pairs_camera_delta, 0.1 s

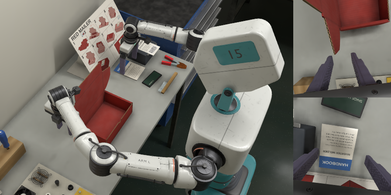R -92 -170 1954, -10 61 78, -45 68 -59, 116. L -330 127 1576, -9 52 85, 87 45 -19, 45. Base. Camera 1477, 6 -63 -78

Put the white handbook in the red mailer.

R: position x=-4 y=+24 z=+19 rotation rx=-0.5 ry=+1.9 rz=-0.6 | L: position x=+0 y=+0 z=-1 | base forward=+0 left=+0 turn_left=+0.0
